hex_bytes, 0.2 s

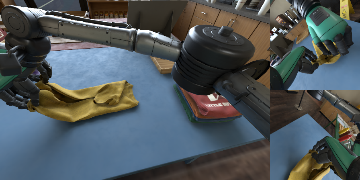R -286 267 202, 2 100 1, -96 2 -29, 0, tips 16 43 122, 21 58 125, 4 56 124, -12 52 122, -28 54 109. L -323 269 308, 13 99 2, -95 13 -29, 3, tips 17 -41 123, 21 -60 125, 4 -59 125, -13 -54 122, -28 -56 109. Base. Head -6 30. Camera 377, 2 71 70, 100 -3 0

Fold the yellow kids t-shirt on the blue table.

80470B7528167F6800FFF8008008008008008008008008008008008008008008007F36FC7678107F9802FFF800800800800800800800800800800800800800800800800800800800800
